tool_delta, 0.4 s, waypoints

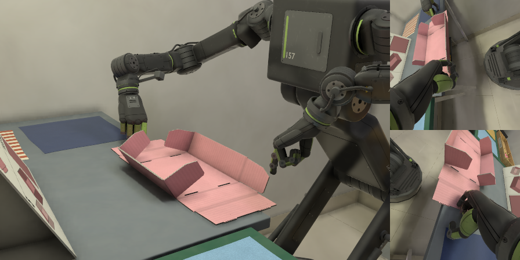R -156 435 1230, -6 99 14, 37 15 -92, 28, tips 16 17 107, 16 77 107, 6 44 75, -10 40 66, -21 39 59. L 234 381 888, 14 99 -9, 82 -17 -55, 0, tips 33 -78 94, 29 -109 121, 5 -40 64, -10 -37 58, -22 -38 55. Base. Camera 438, 1 31 95, 100 -3 0

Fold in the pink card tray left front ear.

R502500506501500500502t500500500i499504504m500500500r500500500l500500499 L497497508t500499500i500500500m500500500r500500500l501500500 B500500500
